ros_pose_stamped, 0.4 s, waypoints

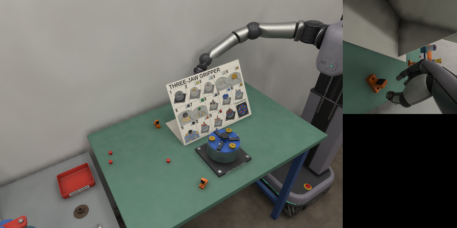R 646 -394 920, 26 -31 -91, 76 65 0, 17, tips 12 19 104, 12 60 105, 5 36 62, -8 34 56. Base. Camera 1258 562 1721, -35 -68 -64, -87 49 -5
pose: {position: {x: 0.6462, y: -0.3942, z: 0.9197}, orientation: {x: 0.407, y: 0.890, z: -0.086, w: 0.188}}
gripper: {position: 0.0170}
thumb: {thumb_x: 0.0123, thumb_y: 0.0188, thumb_z: 0.1042}
index: {index_x: 0.0124, index_y: 0.0605, index_z: 0.1049}
middle: {middle_x: 0.0053, middle_y: 0.0364, middle_z: 0.0625}
ring: {ring_x: -0.0083, ring_y: 0.0336, ring_z: 0.0558}
base: {forward: 0.0000, left: 0.0000, turn_left: 0.000}

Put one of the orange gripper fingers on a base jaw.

pose: {position: {x: 0.6448, y: -0.3931, z: 0.8892}, orientation: {x: 0.410, y: 0.888, z: -0.090, w: 0.190}}
gripper: {position: 0.0172}
thumb: {thumb_x: 0.0122, thumb_y: 0.0186, thumb_z: 0.1042}
index: {index_x: 0.0122, index_y: 0.0605, index_z: 0.1049}
middle: {middle_x: 0.0052, middle_y: 0.0365, middle_z: 0.0619}
ring: {ring_x: -0.0083, ring_y: 0.0336, ring_z: 0.0559}
base: {forward: 0.0000, left: 0.0001, turn_left: 0.000}
